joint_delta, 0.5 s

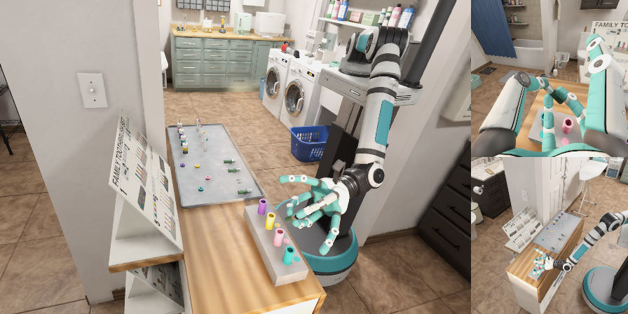R joints -53 74 68 56 -55 114, 679 551 193, 97 17 -17, -4 -60 -80, 21, tips 0 -17 144, 89 -29 145, 12 14 145, -13 15 146, -89 -29 145. Torso joints 870. Base. Camera 1023 910 632, -36 -77 -53, -93 37 9

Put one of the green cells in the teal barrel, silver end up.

R473678275533422612485t500502499i500500500m494499498r506499498l499500499 B500500500
